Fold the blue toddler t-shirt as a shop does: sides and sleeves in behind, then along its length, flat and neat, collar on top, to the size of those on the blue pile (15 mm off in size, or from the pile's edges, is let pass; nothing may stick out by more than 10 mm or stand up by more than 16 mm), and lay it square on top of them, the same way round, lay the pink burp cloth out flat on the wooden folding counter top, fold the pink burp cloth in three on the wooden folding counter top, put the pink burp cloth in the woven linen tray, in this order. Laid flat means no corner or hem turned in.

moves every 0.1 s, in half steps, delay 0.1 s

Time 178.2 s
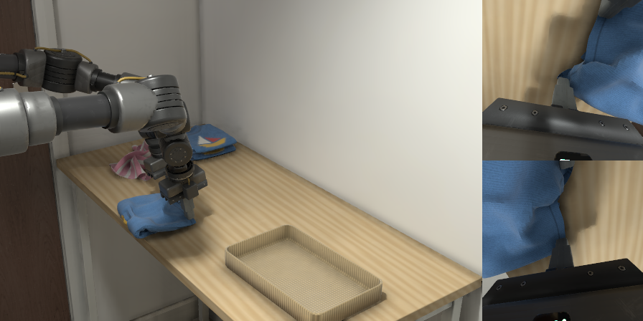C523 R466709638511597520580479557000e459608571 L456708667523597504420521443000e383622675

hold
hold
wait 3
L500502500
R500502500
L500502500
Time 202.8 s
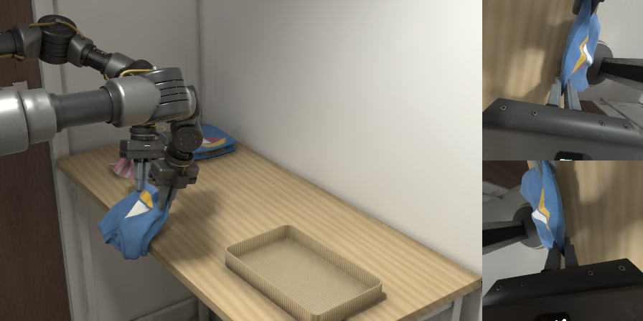C523 R452698630469595508579521557008e462603568 L435698655497595468421479443008e379604684

R533520523500500500500 L533520523
R531518522 L531518522
R527516521 L529516521
R527514521502500497500 L529514521502500497500
R529512521505500493500 L528514520503500495500
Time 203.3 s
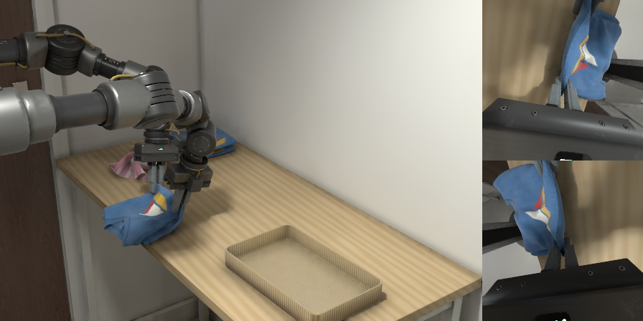C523 R459702635469595508579521557008e454608577 L443702661497595468421479443008e386609675

R531512519505500493500 L528512520505500493500
R528512520505500493500 L528512520505500493500
R527512521505500493500e478516517 L529510518505500493500
R526510518506500492500 L526512518505498493500
R524510517505500493500 L524510517506500492500
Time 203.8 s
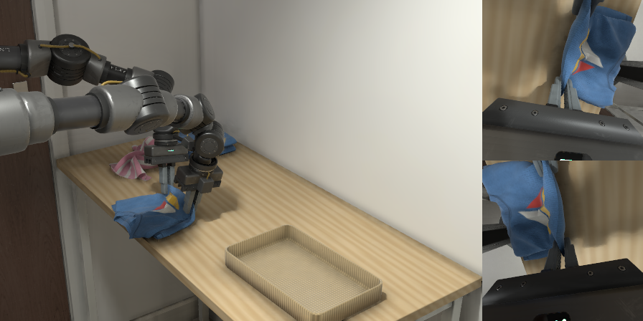C523 R466705641474596511580515558008e448613582 L450705666502596472420485442008e390613667

R523510516505500493500 L522508518506500492500
R517508514505500493500 L520506514505500493500
R515504510505500493500 L515506510505500493500e502506497
R511504505503500495500 L508504506e500502503
Le501498506
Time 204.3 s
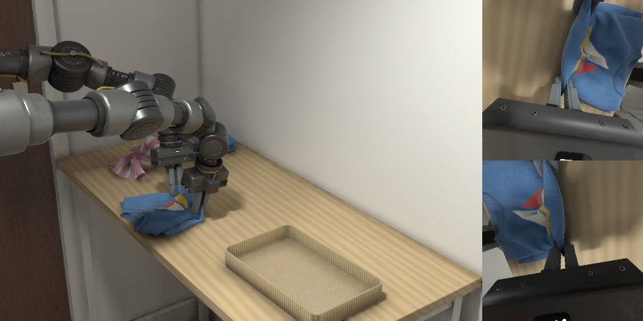C523 R471707644479597515581508559008e445617585 L454707669508597476419492442008e392616663

hold
L500500500
hold
R502498501501500498510 L502500501501500498510
R503498502503500495500 L505500503505500496500
R508498506507500490525 L510498507509500491526
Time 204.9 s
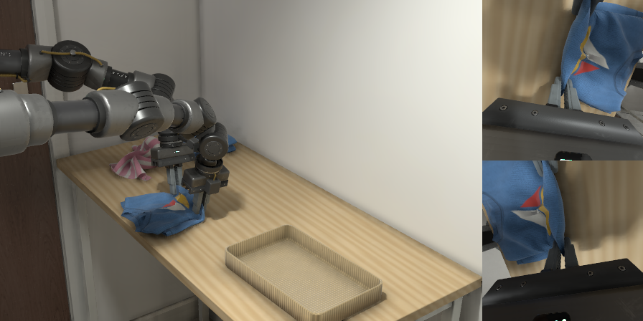C523 R472707644480597516581507559008e445617584 L455707669509597476419493442008e391616664

R513496509510500485500 L513496509510500485500
R516492512513500482505 L516492512513500482516
R516490512514500480500 L518490513514500480500
R518490513514500480500 L518490513515500479500
R520488514515500479500 L520490514513500478500
